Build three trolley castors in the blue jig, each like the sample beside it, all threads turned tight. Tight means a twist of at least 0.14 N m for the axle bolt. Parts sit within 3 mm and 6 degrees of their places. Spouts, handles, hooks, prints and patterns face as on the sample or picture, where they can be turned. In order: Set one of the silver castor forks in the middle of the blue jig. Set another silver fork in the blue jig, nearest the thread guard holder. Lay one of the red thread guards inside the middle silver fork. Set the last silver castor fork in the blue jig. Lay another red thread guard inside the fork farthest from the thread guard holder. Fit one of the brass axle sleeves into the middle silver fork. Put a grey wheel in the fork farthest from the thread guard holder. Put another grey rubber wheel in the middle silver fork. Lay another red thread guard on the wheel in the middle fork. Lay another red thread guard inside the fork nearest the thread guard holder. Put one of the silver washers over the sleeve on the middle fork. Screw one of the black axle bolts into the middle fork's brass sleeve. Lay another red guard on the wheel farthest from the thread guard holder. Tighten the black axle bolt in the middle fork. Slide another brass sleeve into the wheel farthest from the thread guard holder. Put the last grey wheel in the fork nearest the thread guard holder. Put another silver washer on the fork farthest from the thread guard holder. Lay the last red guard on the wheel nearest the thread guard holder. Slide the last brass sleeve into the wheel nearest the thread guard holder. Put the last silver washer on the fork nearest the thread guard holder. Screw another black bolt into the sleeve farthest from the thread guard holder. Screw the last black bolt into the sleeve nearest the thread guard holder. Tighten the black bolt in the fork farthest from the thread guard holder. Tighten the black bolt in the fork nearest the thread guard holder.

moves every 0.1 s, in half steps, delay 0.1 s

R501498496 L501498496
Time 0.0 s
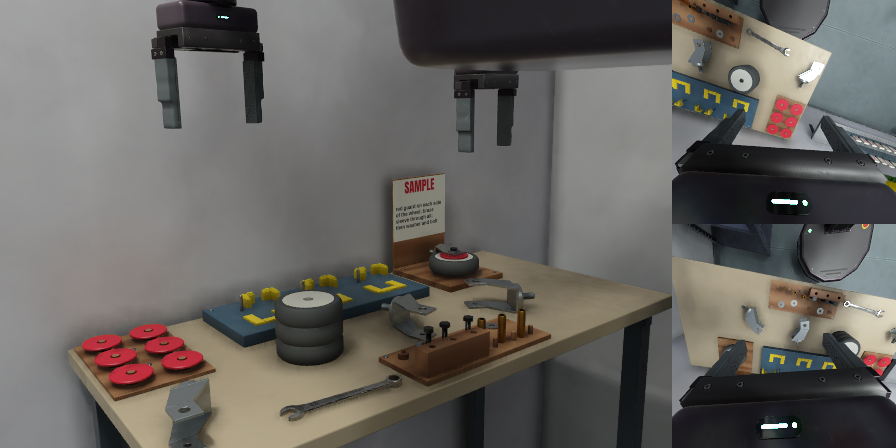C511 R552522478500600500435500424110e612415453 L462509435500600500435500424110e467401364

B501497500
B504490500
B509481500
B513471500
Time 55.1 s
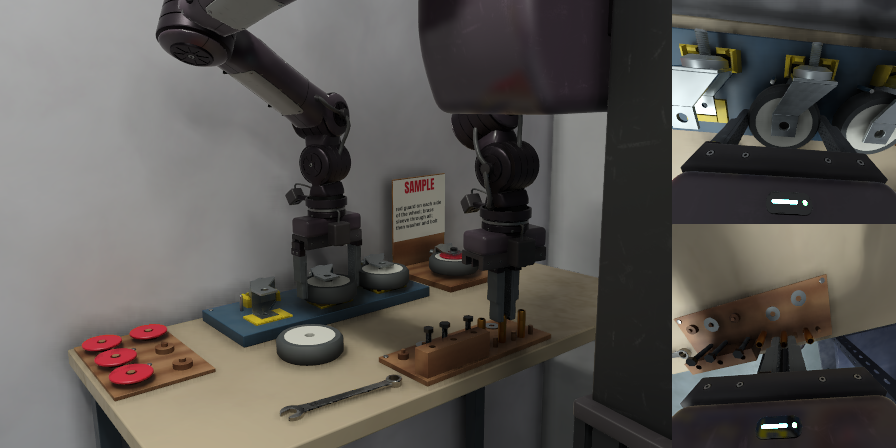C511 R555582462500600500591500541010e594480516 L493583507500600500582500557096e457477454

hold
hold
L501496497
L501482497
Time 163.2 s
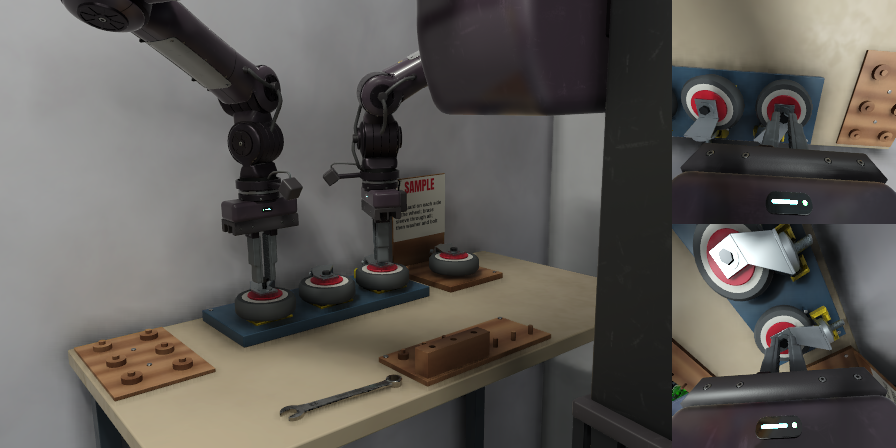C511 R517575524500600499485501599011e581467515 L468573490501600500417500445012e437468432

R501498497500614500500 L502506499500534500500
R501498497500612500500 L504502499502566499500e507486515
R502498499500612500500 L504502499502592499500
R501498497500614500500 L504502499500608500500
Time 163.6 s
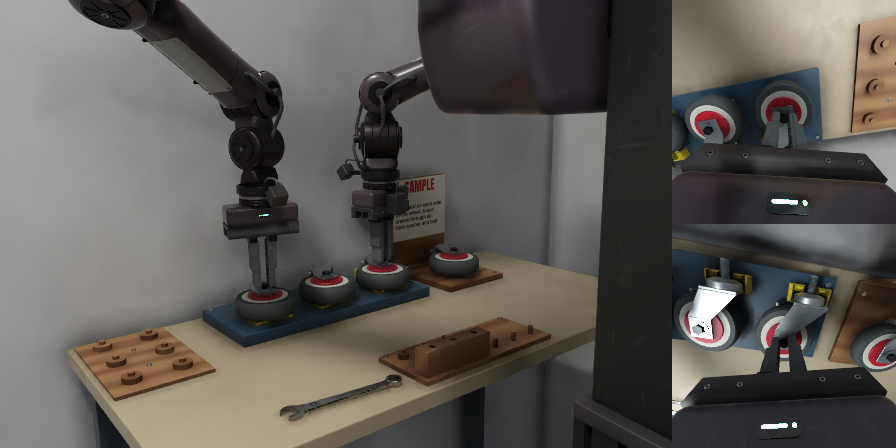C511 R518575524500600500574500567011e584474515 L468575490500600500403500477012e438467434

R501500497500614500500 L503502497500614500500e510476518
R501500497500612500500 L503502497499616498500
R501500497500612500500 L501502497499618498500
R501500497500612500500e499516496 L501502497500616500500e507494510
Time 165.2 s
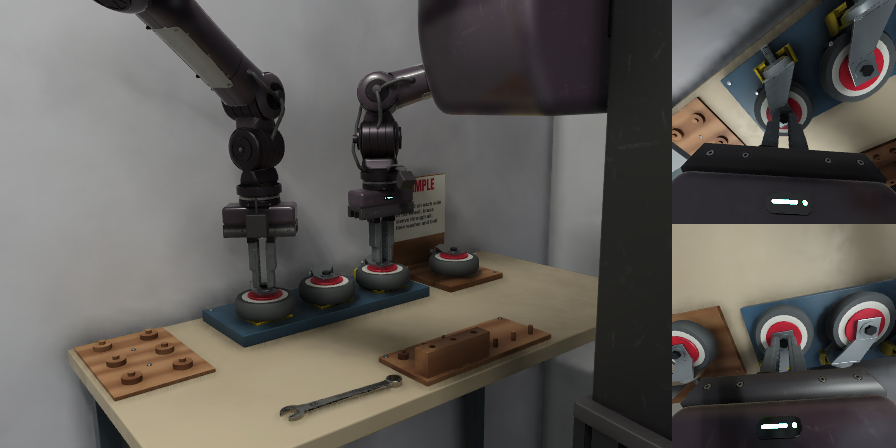C511 R518575524501600500413501451011e586483514 L468575490500600500600500495012e440462436

R503500501501534502508 L502500499501614502500e502504506
L502500499500616500500e502502506
Re499502498 L502500499500616500500e501504502
L502500499502612499500
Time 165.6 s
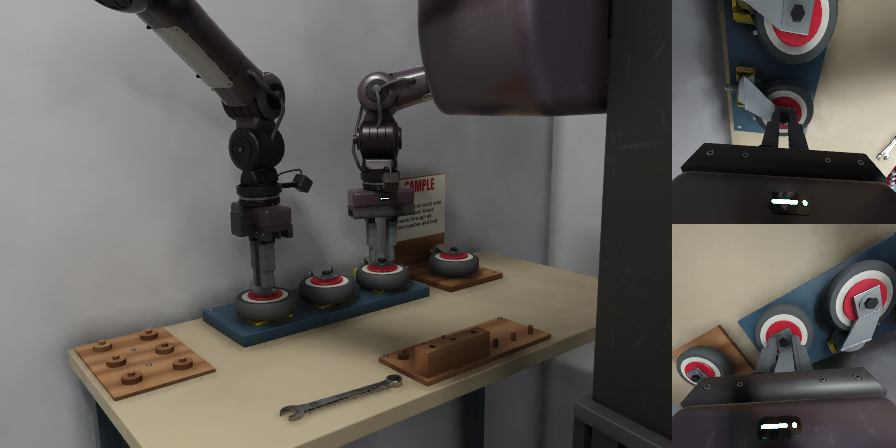C511 R518575524501600500402501479021e587485514 L468575490500600500550500413012e440462436

R501498497 L504500499500600500500
L504500499501580502510
L504500499502546499508
hold
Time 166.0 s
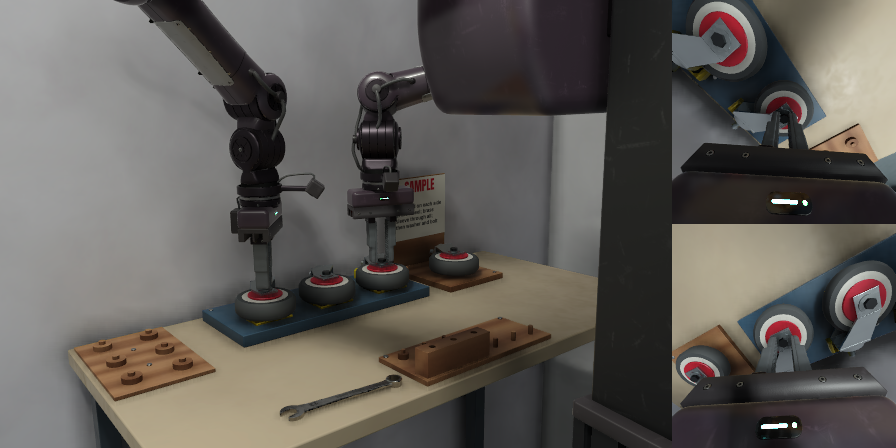C511 R517575524500600500402500479019e587485513 L468575490500600500484500401012e441460438

L504500499500502500500
hold
hold
L501498497
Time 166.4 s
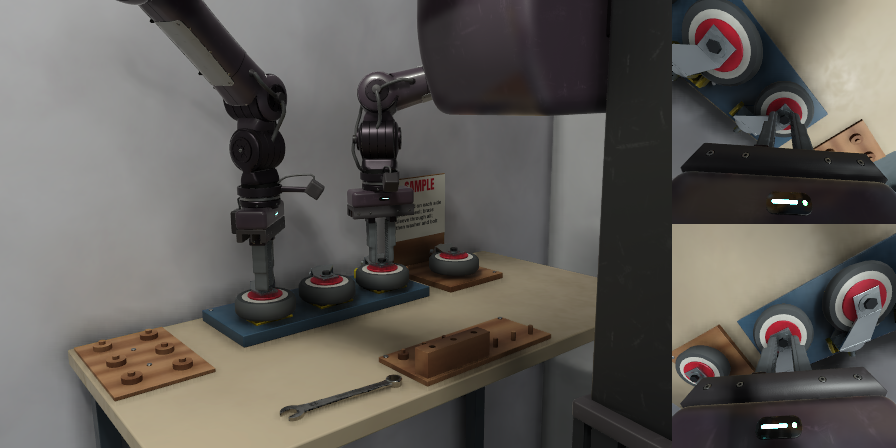C511 R517575524500600500402500479019e587485514 L468575490500600500481500402020e441459438

hold
hold
hold
R504498499500476500500 L502498499500476500500
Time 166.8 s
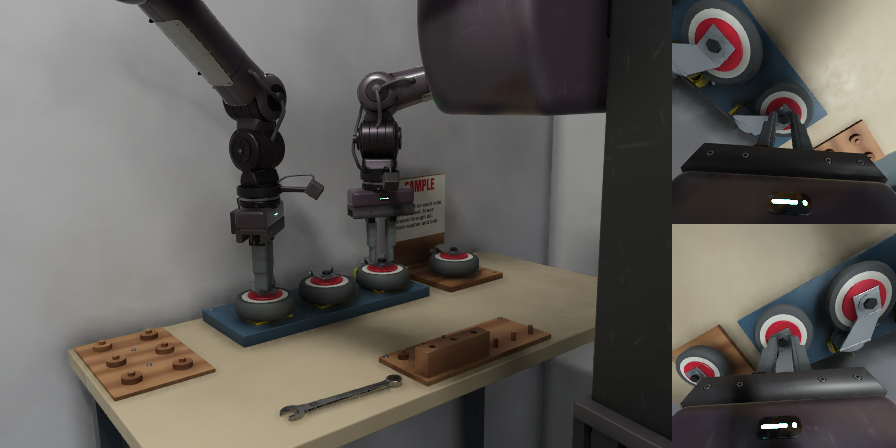C511 R517575524500600500402500479019e587485514 L468575490500600500481500402020e441459438

R504498501500448500500 L502498499500448500500
R503498501500420500500e490480503 L501498497500420500500
R504498499500398500500 L503498497500398500500
R501498497500388500500 L501498497501388502500
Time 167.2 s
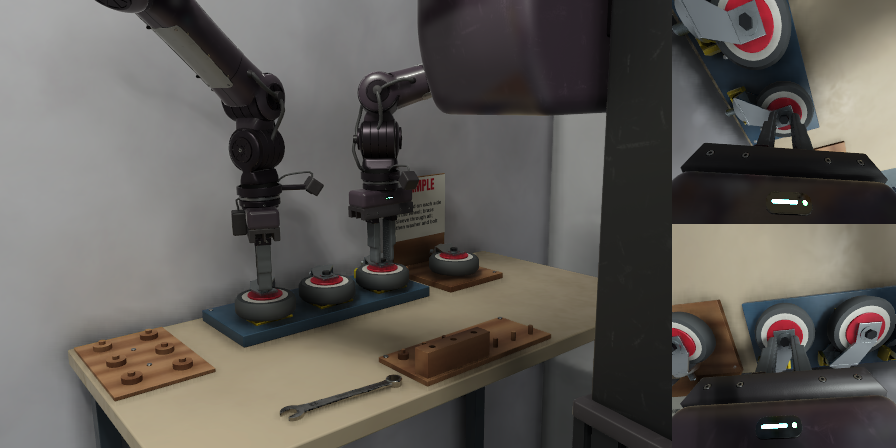C511 R518575524500600500423500437019e587483514 L468575490500600500528500404020e440462436

R501498497500386500500e484470503 L501498497501386502500
R501498497500386500500 L502498499500386500500
R504498499500386500500 L502500499500386500500
R504500499500388500500 L502500499500386500500
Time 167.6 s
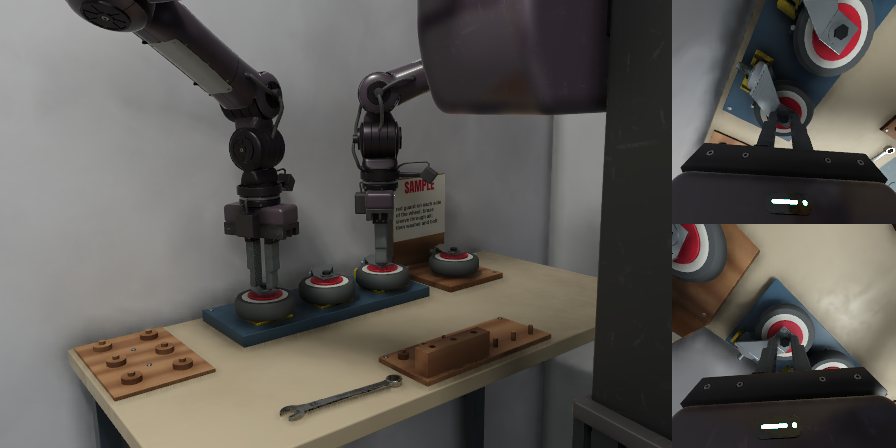C511 R518575524500600500499500400019e585476515 L468575490500600500592500460020e438468433

R502498499500388500500e485468498 L504498499500386500500
R501498497500386500500 L501498497501388502500
R503498497500386500500 L501498497501388502500
R504498499500386500500e480468496 L503498497500386500500e501514497
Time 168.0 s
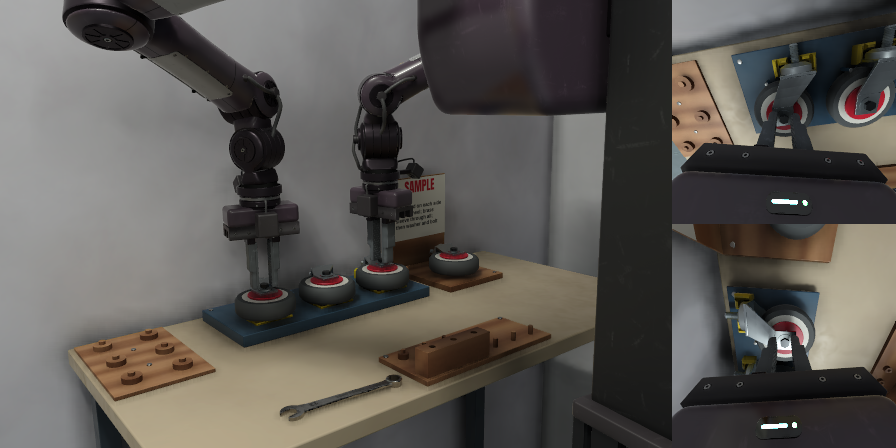C511 R517575524500600500568500427019e582470515 L468575490500600500594500534020e438473431

R502498499500386500500 L504498499500386500500
R502498499500386500500 L503498501500386500500
R504498499500388500500e486484494 L502498499500386500500
R503498497501388502500e497496497 L501498497500386500500
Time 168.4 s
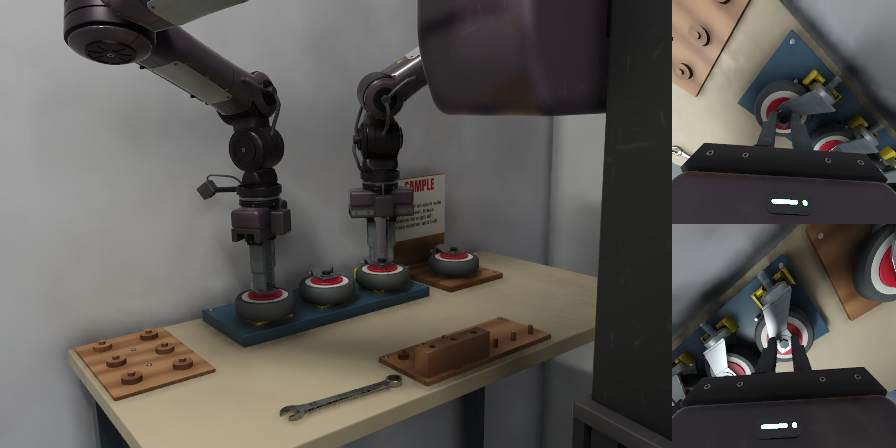C511 R518575524500600500600500506019e578462514 L468575490500600500534500594020e437477429

R503498497501386502500e500502500 L503498497500388500500
R504500499500386500500e494502500 L503498497500388500500
R502498499500386500500e495504497 L504498499500386500500e504506507
R502498499500386500500e496504499 L502498499498386501500
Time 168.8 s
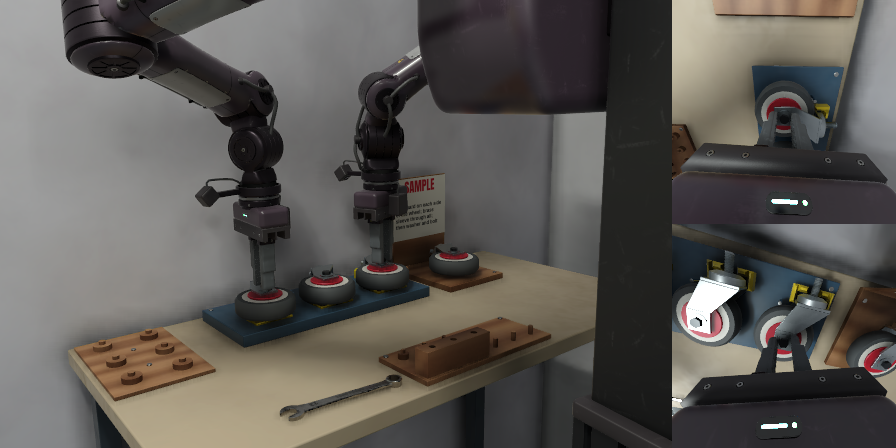C511 R518575524500600500550500586019e578461514 L468575490500600500440500580020e438481427

R504498499500388500500e497506499 L503498501500386500500e503496510
R502498499500386500500e496506499 L504498499500386500500
R504500499500390500500e496508501 L502496499500392500500
R504500499500414500500 L503500497500414500500e503504503
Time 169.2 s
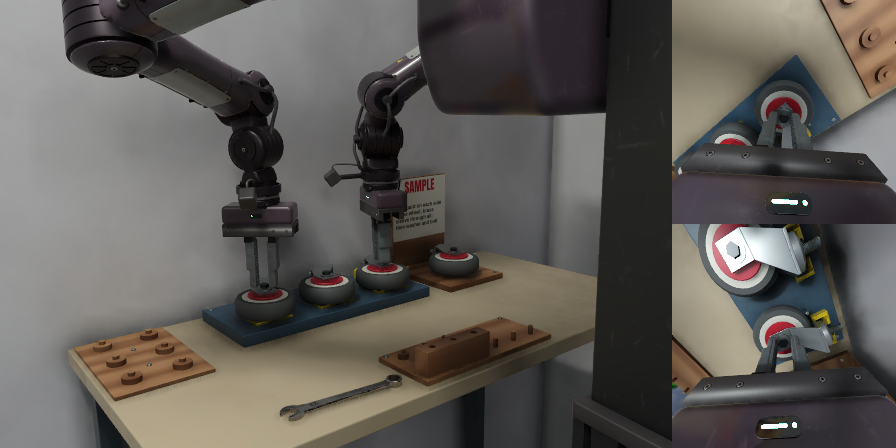C511 R518575524500600500467500594019e578461514 L468575490501600500400501506020e438481428

R504498499500442500481e492498496 L503500497500442500481e501488510
R501498497500468500500 L504498499500468500500
Re498512501
R502498499500518500500e507524502 L501498497500518500500
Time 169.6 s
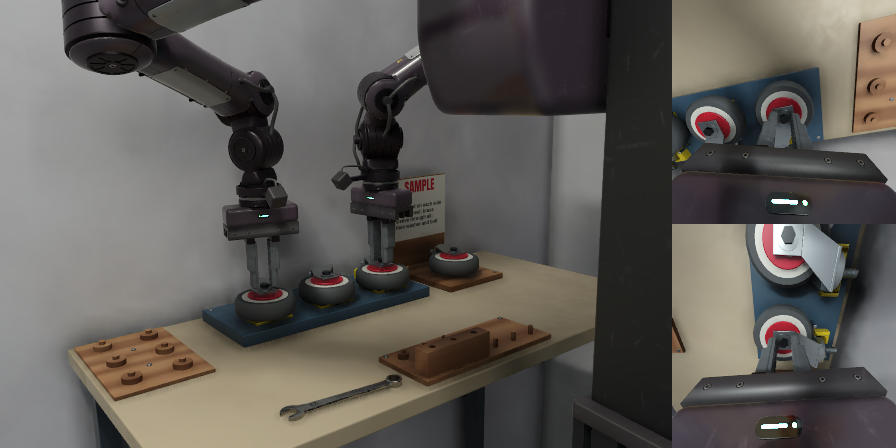C511 R518575524500600500434500575019e578461514 L468575490501600500405501468020e437480428

R504498499500548500500 L501498497500548500500
R504500499500580500500 L502498499501580502500
R502500499501602502500 L502498499501602502500
R502500499501612502500 L502500499500610500500e503480516
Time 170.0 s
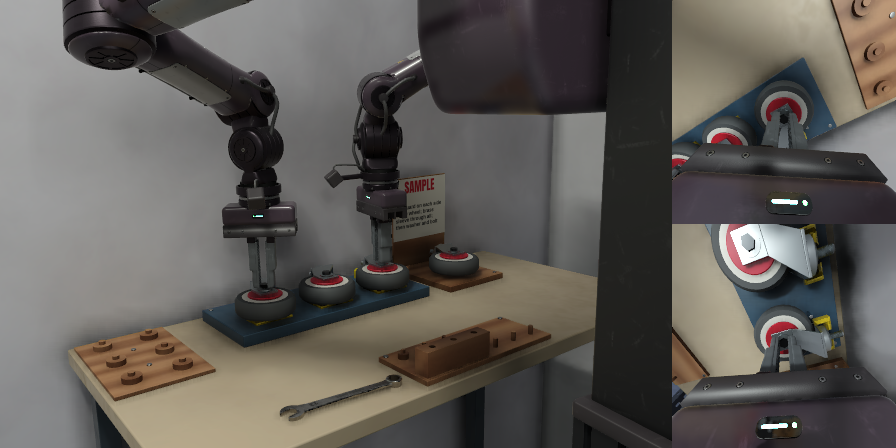C511 R518575524500600499473501596012e580466515 L468575490500600500401500513012e437479428

R502500499500614500500e508530500 L502500499500614500500
R502500499500614500500 L504500499501614502500
R502500499500614500500 L503500497501614502500
R502500499500614500500 L501500497500614500500
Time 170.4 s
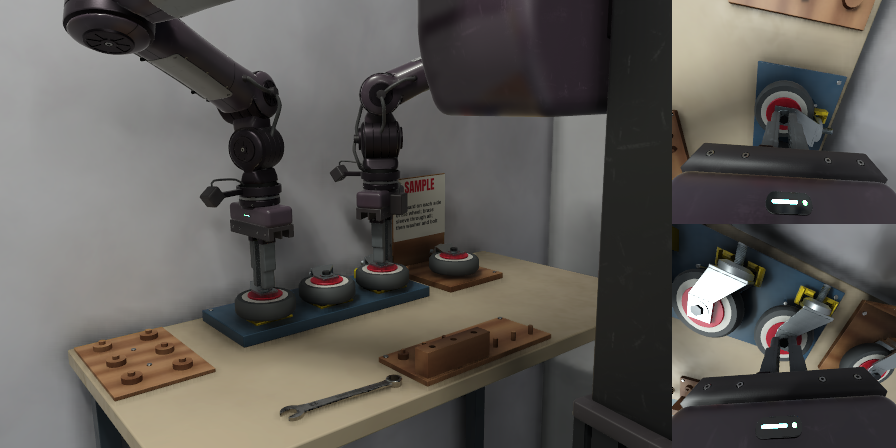C511 R518575524500600500557500582012e584472515 L468575490500600499446500584012e437475431

R504500499500614500500 L501500497500614500500e505476515
R504500499500612500500 L503500497500612500500
R502500499500612500500 L504500499500612500500
R502500499500614500500e498522494 L503500497502614499500
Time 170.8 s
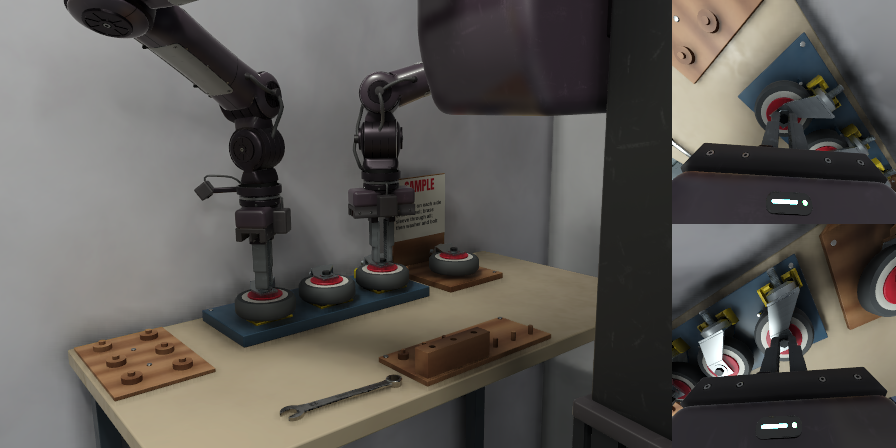C511 R518575524500600500600500510012e586479515 L468575490500600499530501595012e438470433

R502500499500614500500 L503500497502614499500
R502500499500614500500e494508495 L504500499500614500500e510474518
R504500499500614500500e493498498 L504500499500614500500
R502500499500612500500e491496499 L501500497500614500500e506488511
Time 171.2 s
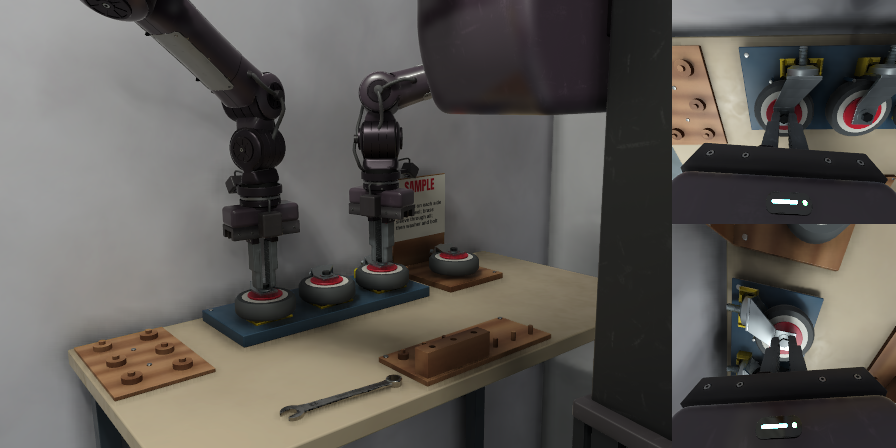C511 R518575524500600500571500429012e587483514 L468575490499600500592501538012e439465435

R502500499500614500500e493504498 L501500497500612500500
R502500499500614500500e493502498 L501500497500612500500e501504502
R502500499500614500500e495502497 L501500497500614500500
R502500499500614500500e495500497 L501500497499614498500e501504504
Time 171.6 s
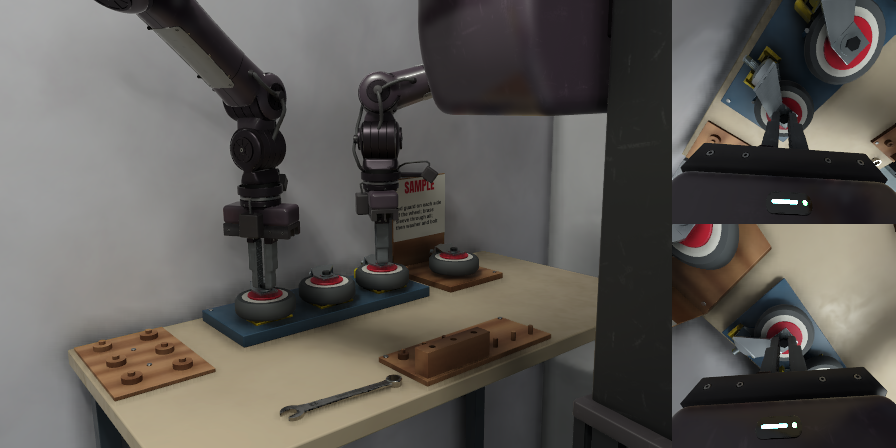C511 R518575524500600500492500400012e587483514 L468575490499600500589501454012e440462436

R502500499500614500500e493498498 L501500497500614500500e501506504
R502500499500614500500e495502497 L501500497500614500500e503506503
R502500499500608500500 L502500499498608501500
R502500499500588500500 L502500499500588500500
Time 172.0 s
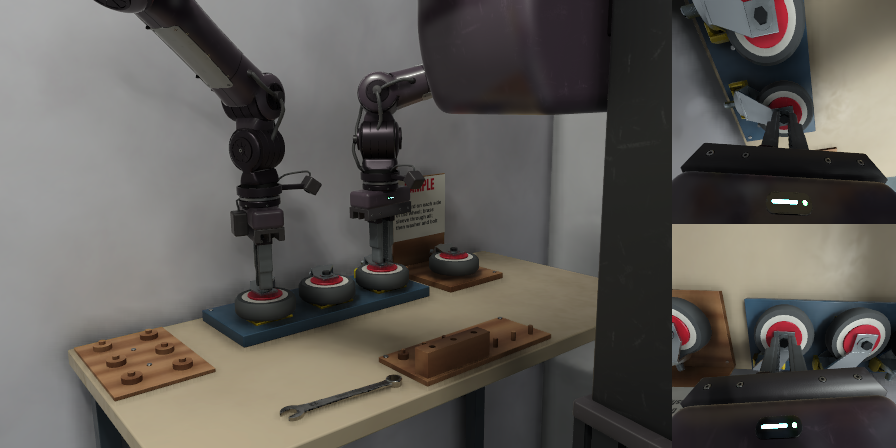C511 R518575524500600500425500434012e587483514 L468575490500600501532501405012e439462436

R502500499500564500510 L502500499500564500510
R502500499500534500508 L501500497498534501508
L501500497498512501500
R504500499500502500500 L501500497500502500500
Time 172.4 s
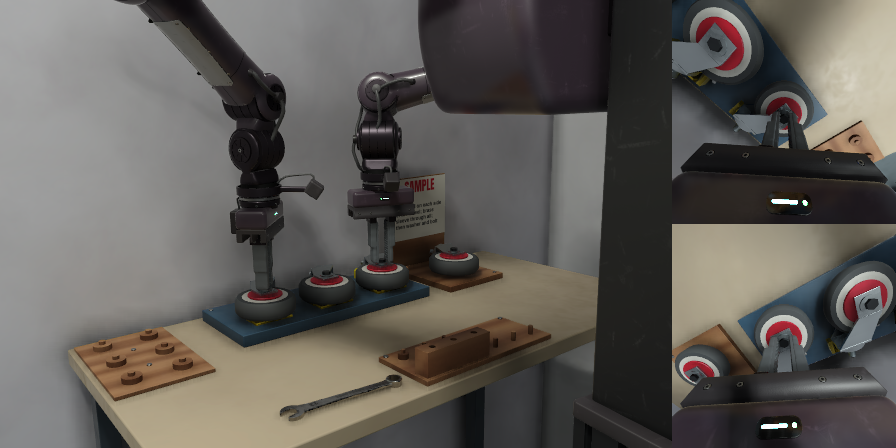C511 R518576524501600500402500479021e587486513 L468575490500600500482500402017e440460438

hold
hold
hold
hold
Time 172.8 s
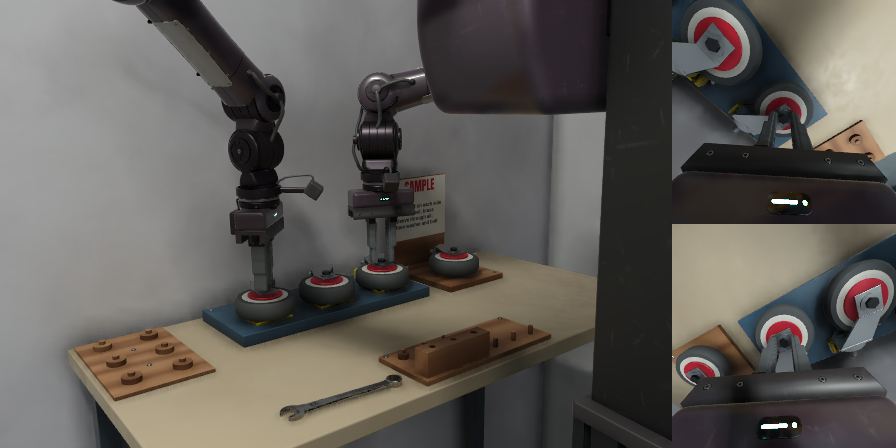C511 R518576524501600500402501479020e587486513 L468575490500600500482500402020e440460437

hold
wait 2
R501498497 L504498499500476500500
L504498499500448500500
L501498497500418500500
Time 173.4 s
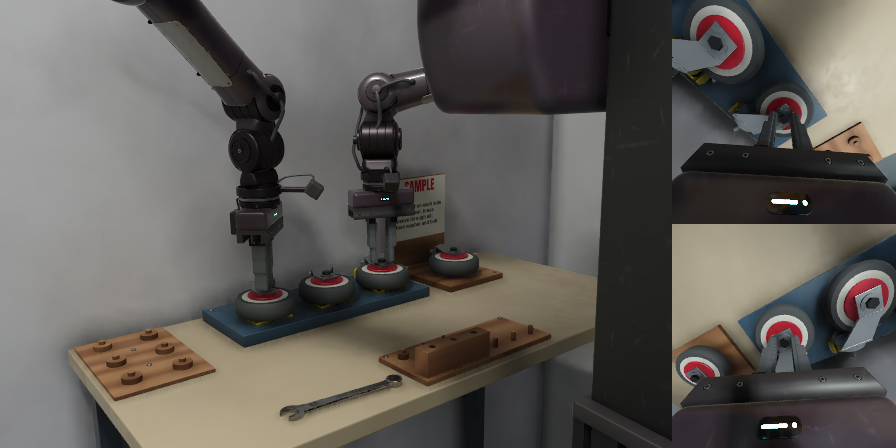C511 R518576524501600500402501479020e587486513 L468575490500600500489500401020e440460437

L501498497500396500500
L501498497500388500500
L502500499500386500500
L502500499500386500500
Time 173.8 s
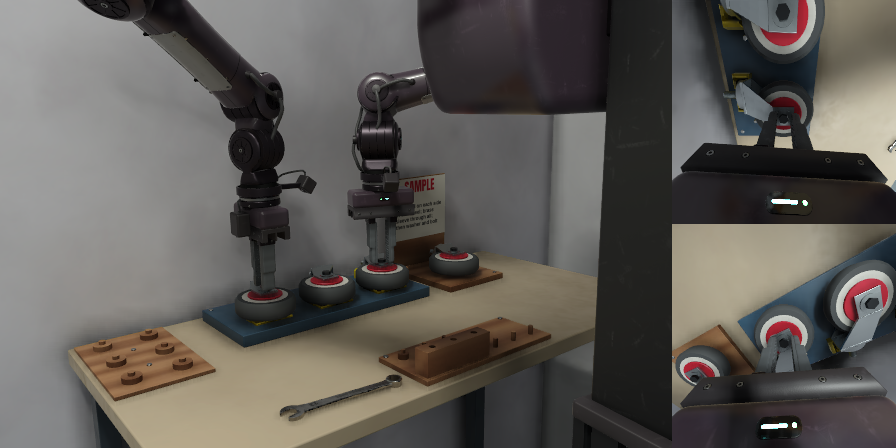C511 R518576524501600500402501479020e587486513 L468575490500600500558500419020e438465434

L502498499500386500500e503522501
L501498497498386501500
R503498497501494502500 L501498497498386501500
R504498499501468502500 L502498499501386502500
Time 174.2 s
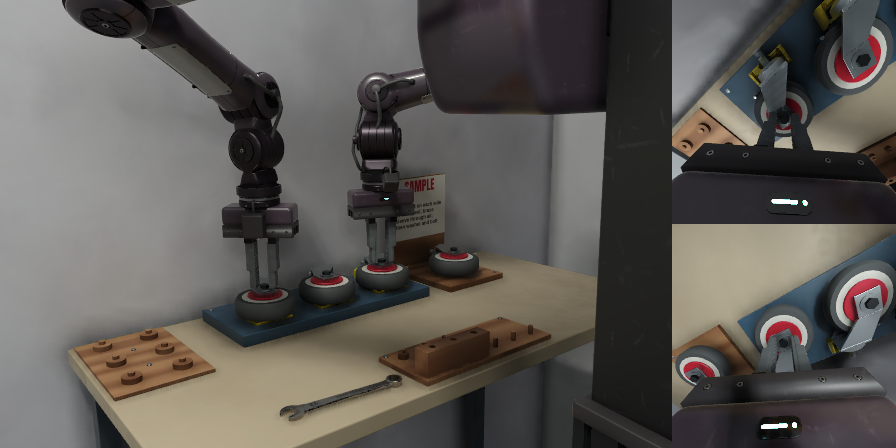C511 R518576524501600500402501479020e587486513 L468575490500600500600500493020e438470432

R504498499500438500500e489484504 L504498499501386502500
R502498499500410500500 L503498497500386500500
R502498499500392500500 L501498497500386500500e501514497
R502498499500386500500 L502498499500386500500
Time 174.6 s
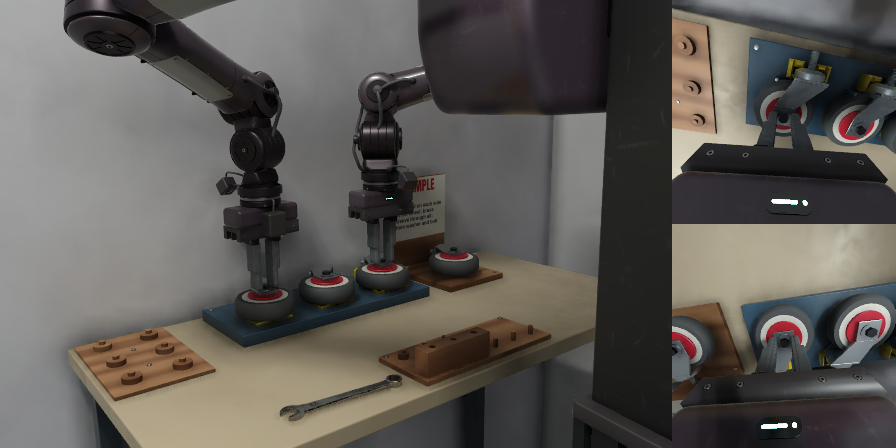C511 R518576524500600500421500439020e587484514 L468575490500600500569500572020e437476430

R501498497500384500500e484470503 L503498501500386500500
R501498497500384500500 L501500497500386500500
R502498499500386500500 L503500497501386502500
R503498497500386500500 L503498497498386501500
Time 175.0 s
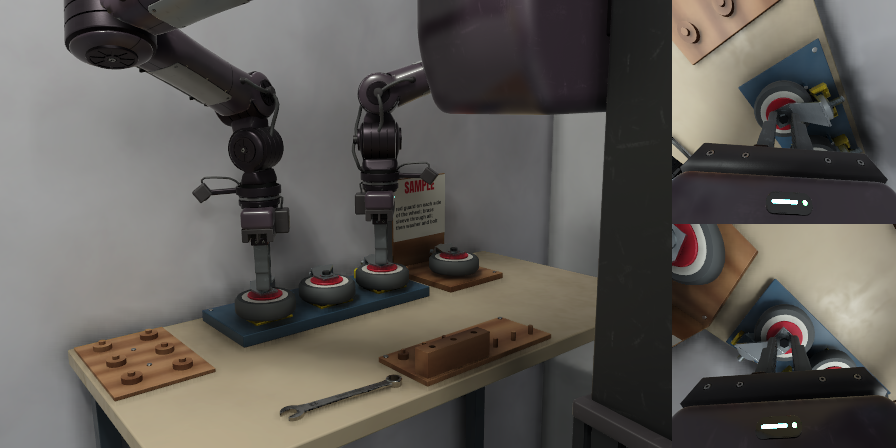C511 R518576524500600500497500400020e585477515 L468575490500600500489500599020e437479428

R503498497501384502500e485468500 L504498499500386500500e502502506
R502498499501384502500 L504498499500386500500
R502498499500384500500 L502496499500386500500e503504503
R503498497500386500500 L501498497500386500500e502496508
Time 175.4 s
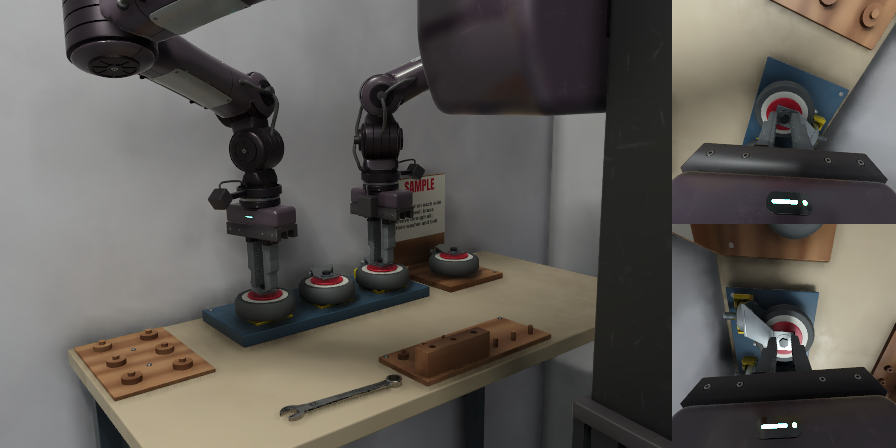C511 R518576524500600500575500434020e583470515 L468575490500600500416500555020e438481427

R503498497500390500500 L501498497500390500500
R504498499500406500500 L502498499500414500500
R502498499500428500480 L504500499500442500481e505502509
R502498499500458500500 L504500499500466500500
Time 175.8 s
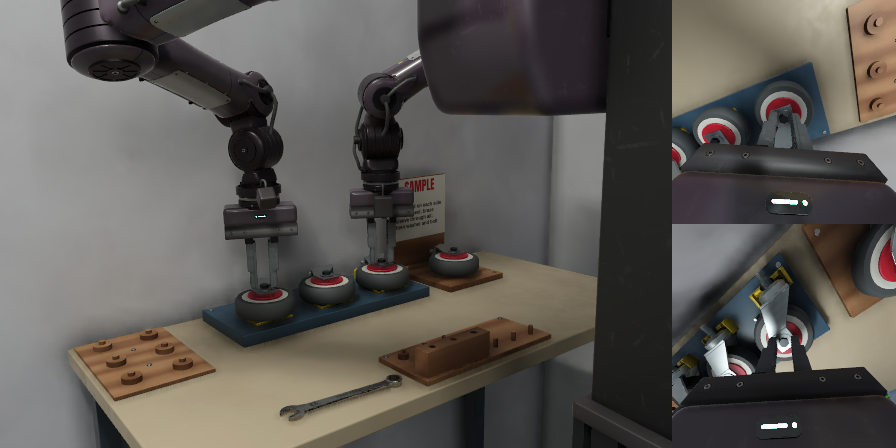C511 R518575524500600500600500510020e580464515 L468575490500600500402500480020e438482427

L502496499500488500500
R504500499501516502500 L501498497500520500500
R503500497501544502500e503514503 L502498499500550500500
R503500497500574500500 L504498499500580500500
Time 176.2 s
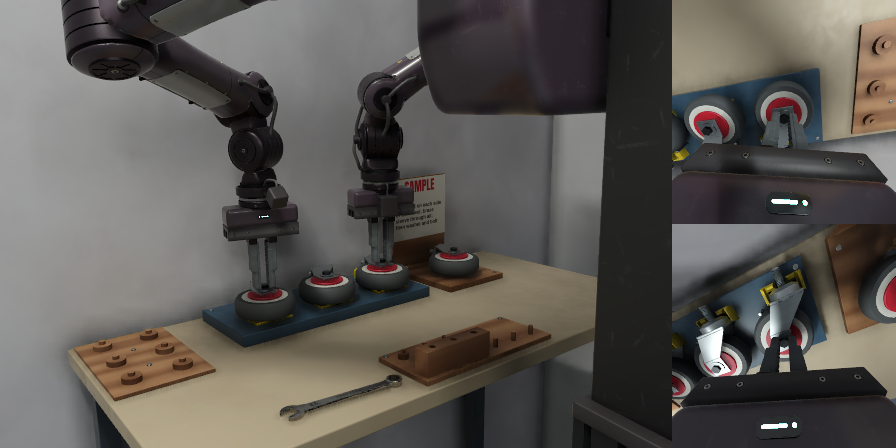C511 R518575524500600500597500523012e579463515 L468575490501600500404501471012e438482427

R503500497500596500500 L504498499500602500500e503482516
R504500499501606502500 L504498499500612500500
R502500499501608502500 L504498499500614500500
R502500499500606500500e506530498 L504498499500614500500e502480514
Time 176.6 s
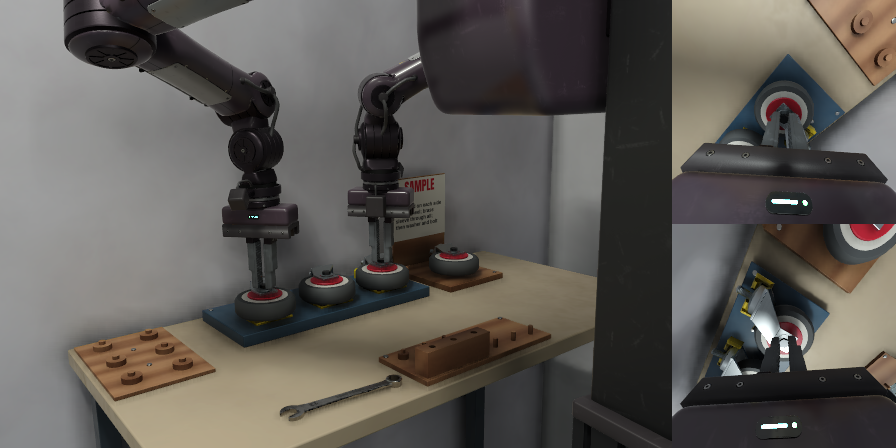C511 R518575524500600500594500467011e582469515 L468575490500600500405501532012e437478429

R502500499500606500500 L502498499500614500500
R502500499501606502500 L502498499500614500500
R502500499501606502500 L502498499500614500500e505480515
R502500499500606500500 L502498499500614500500
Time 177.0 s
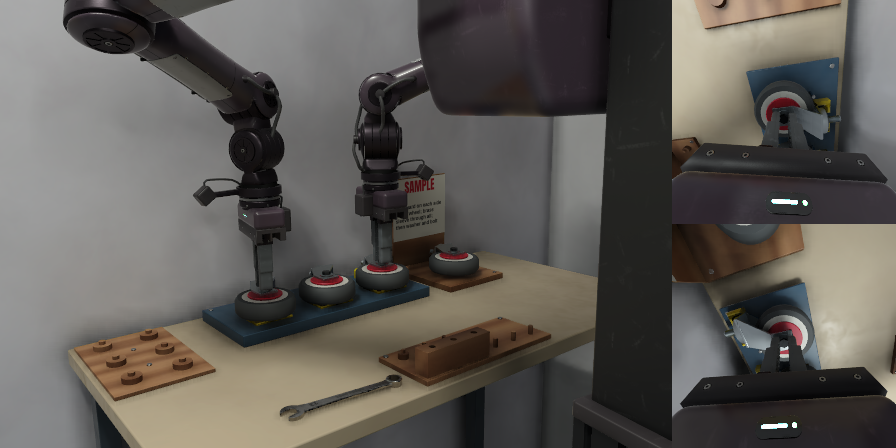C511 R518575524500600500540500408011e585475515 L468575490500600499464501593012e438474431

R502500499500606500500e498526494 L502498499500614500500
R502500499500606500500 L502498499500614500500
R502502499500602500500 L502498499500614500500e508476518
R502502499500584500500 L502498499500614500500
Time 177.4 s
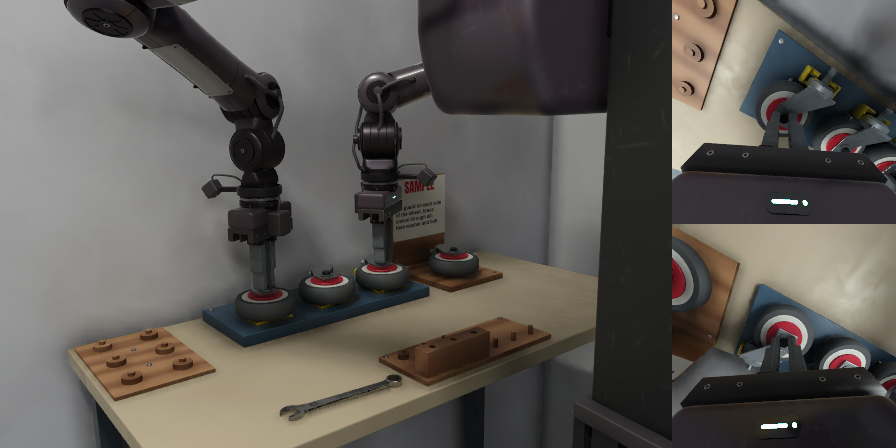C511 R518575524500600500452500412011e586481514 L468575490500600500558500581012e438469433

R503502501500562500500 L502498499500614500500
R503502501500534500500 L502498499500614500500
R503502501502514499500 L502498499500614500500
L502498499500614500500e506488511
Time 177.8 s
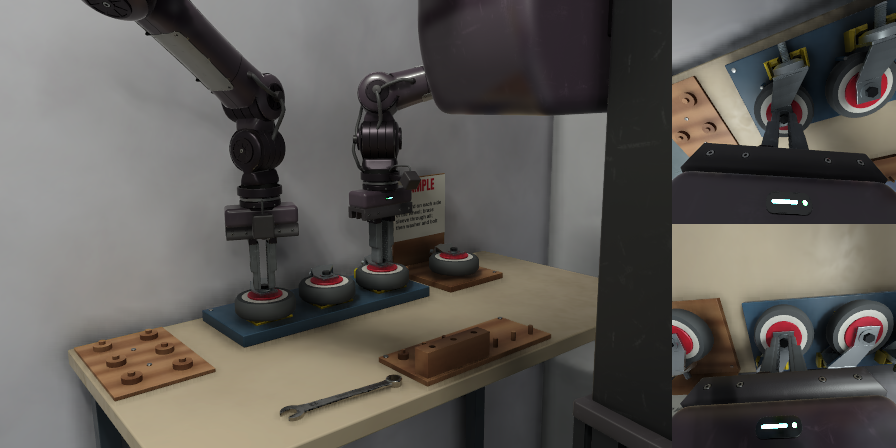C511 R518575524500600499418500443012e587484514 L468575490500600500600500507012e439464436

L502498499500614500500e501502504
L502500499500614500500e501504504
L502500499500614500500e501504504
Re496494499 L502500499500614500500
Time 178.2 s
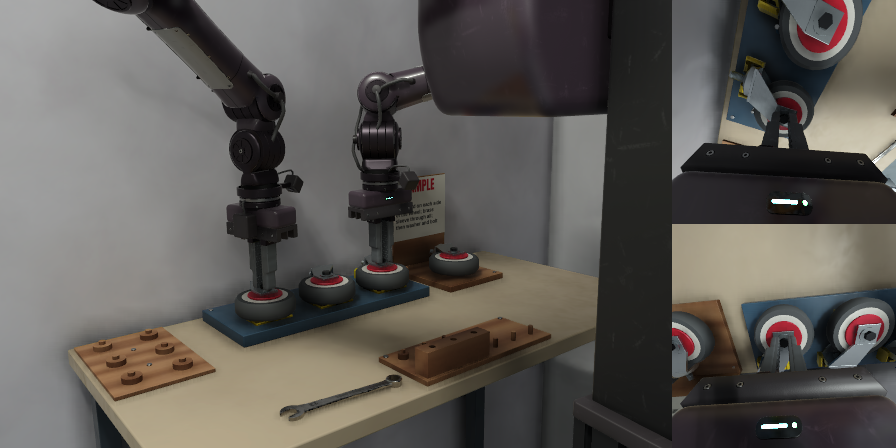C511 R518575524501600500417500444012e587485514 L468575490500600500577500436012e440462436

L502500499500610500500
L502500499500590500500
L502500499500566500510
L502500499500534500508
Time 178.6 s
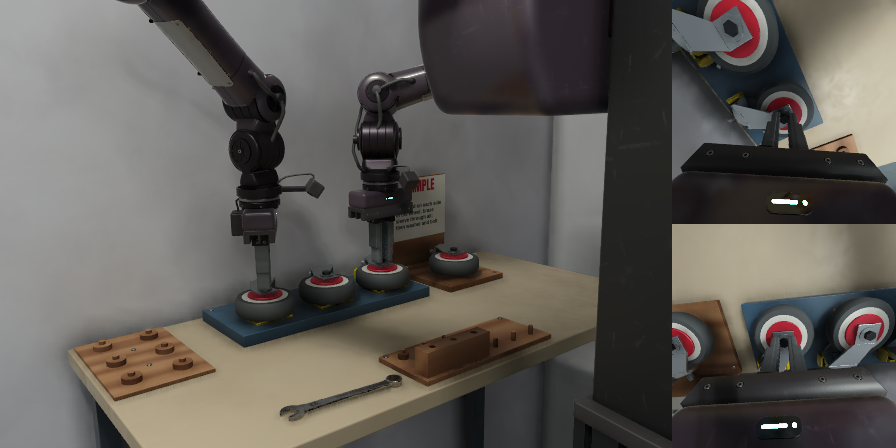C511 R518575524500600500417500445012e587484514 L468575490500600500497500400012e441459438

L502498499500510500500
hold
hold
hold
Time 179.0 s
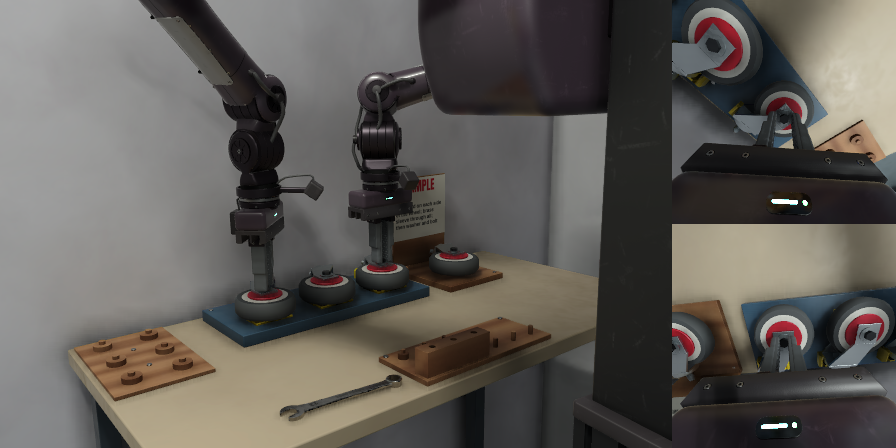C511 R518575524500600500417500445012e587484514 L468575490500600500481500402022e441458439

hold
hold
R502500499500520500500 L502498499500472500500
R501500497500542500500 L502498499500442500500
R501500497500550500500 L501498497500414500500
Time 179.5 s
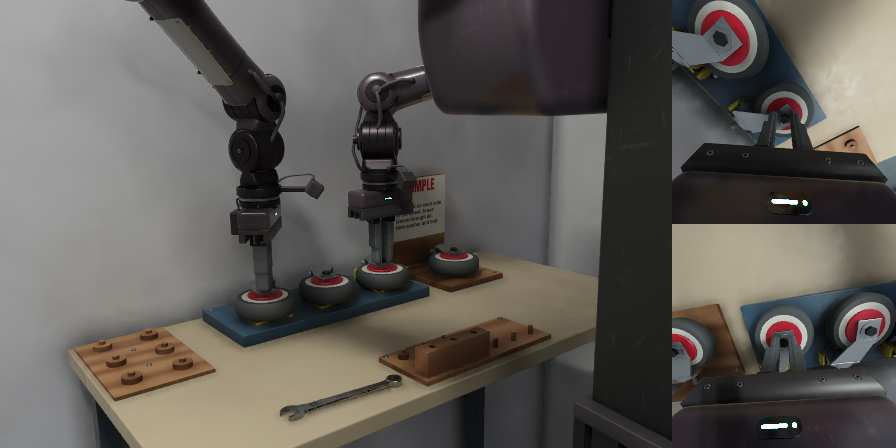C511 R518575524501600500412500453012e587484514 L468575490500600500497500400020e441459438

R501500497501548502500 L501498497500394500500
R501502496501532502500 L503498497500388500500
L501500497500386500500
L501500497498384501500
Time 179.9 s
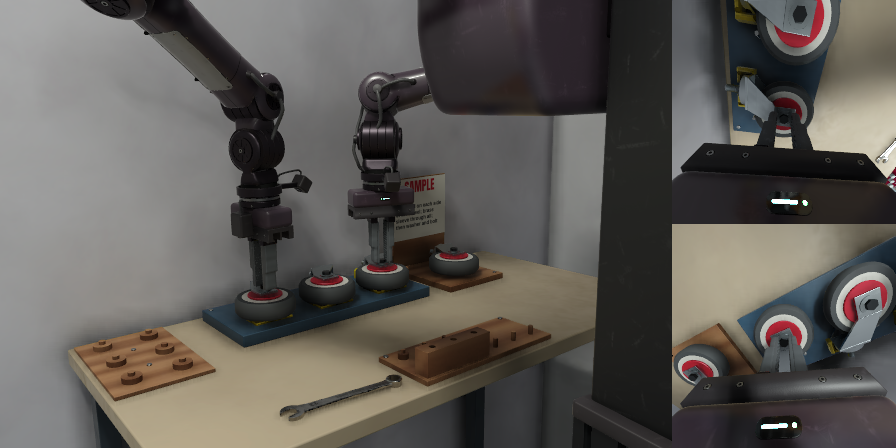C511 R518575524500600500402500478012e588486513 L468575490500600500569500428020e439464435

L501498497498384501500
L502498499501384502500
L502500499501386502500e501520497
L501500497500386500500
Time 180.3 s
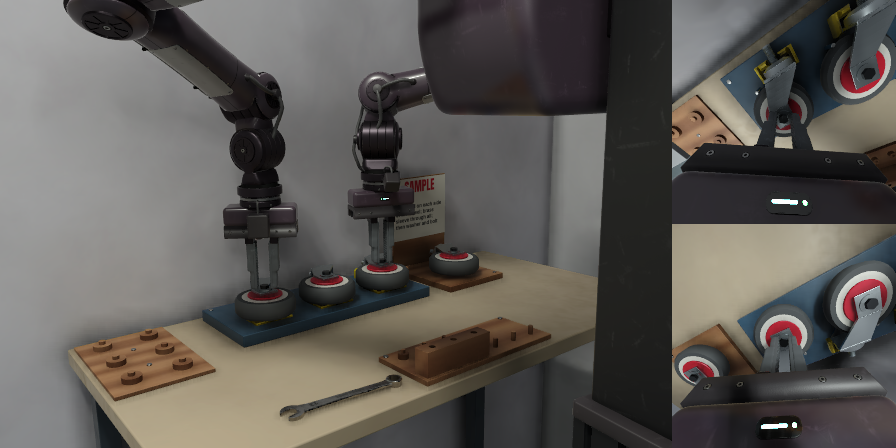C511 R518575524500600500402500478012e588486513 L468575490500600500600500497020e438470433

L501498497500384500500
L501498497500384500500
L502498499500390500500e501516497
L502500499500410500500
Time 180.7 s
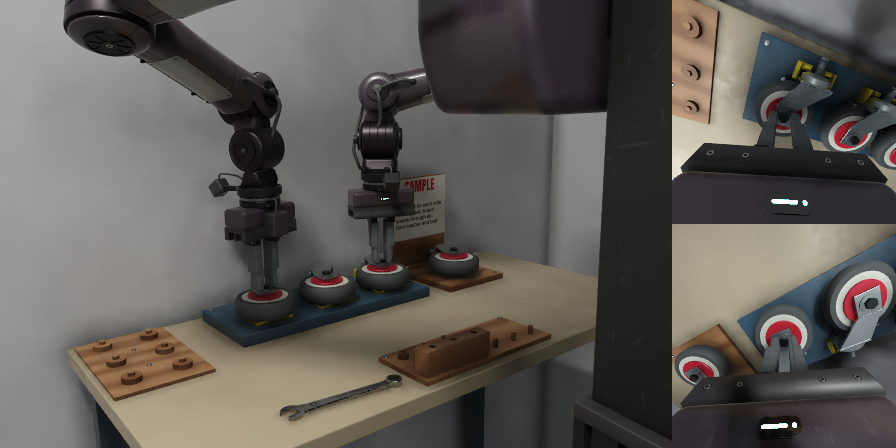C511 R518575524500600500402500479012e588486513 L468575490500600500557500582020e437475430

L502498499501436502481
L501498497501462502500
L501498497500482500500
hold
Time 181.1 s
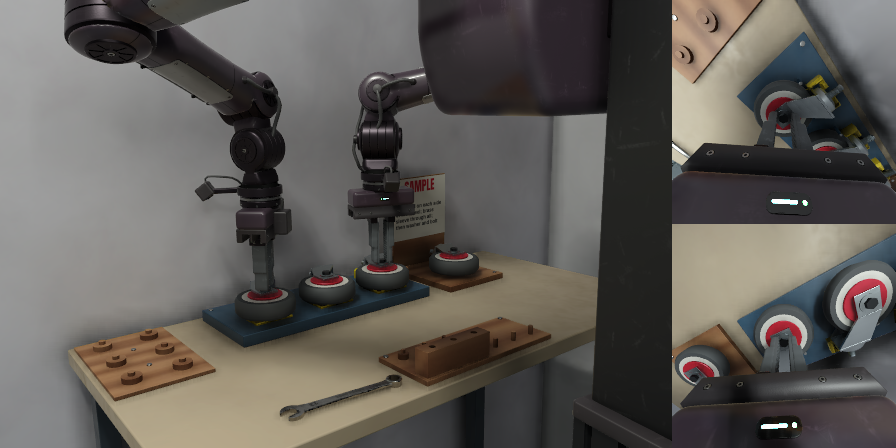C511 R518575524500600500402500479012e588487513 L468575490500600500519500598020e437477429

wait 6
L499500498
hold
hold
R501500496500500500510 L499500498500532500500
R501498497500500500507 L501500497500566500500
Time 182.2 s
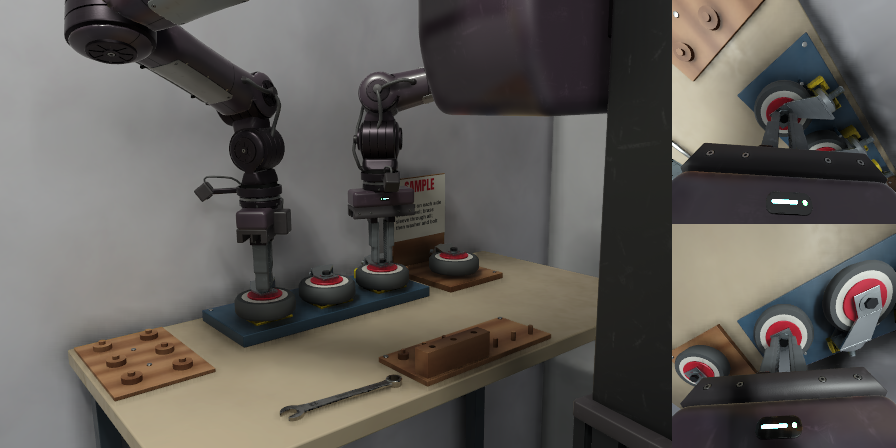C511 R518575524500600500402500479012e587487513 L468575490500600500517500599012e437477429

L502500499500590500500
L502500499500606500500e505480517
L502500499500614500500
L502500499500616500500
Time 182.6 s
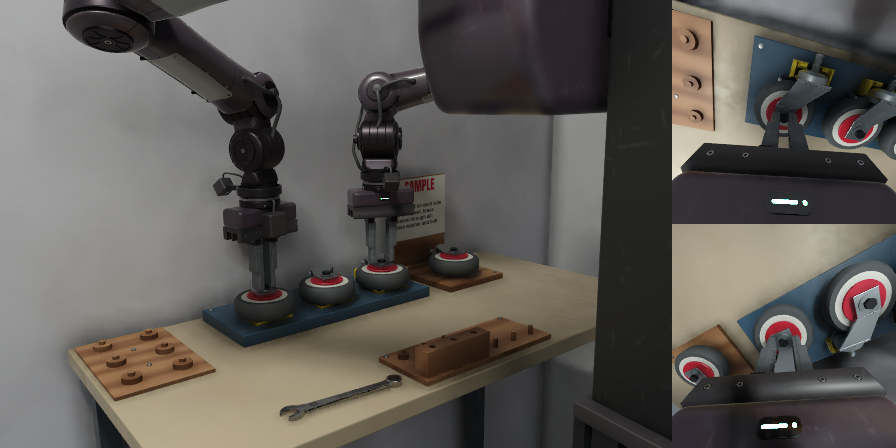C511 R517575524500600500402500479019e587486513 L468575490500600500580500560012e437474431

L502500499500616500500
R504496499 L502500499500616500500e505474515
R503484497 L502500499500616500500
R504470499500498500500e496474508 L504502499500614500500
